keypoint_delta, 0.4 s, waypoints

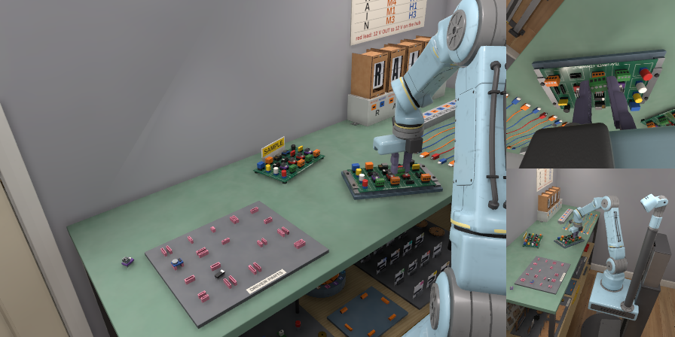R 337 495 879, 0 100 1, -99 0 -17, 20. Base. Camera 577, -4 47 88, 100 8 0

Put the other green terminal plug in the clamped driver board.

R536519520483500494521500505 B500500500
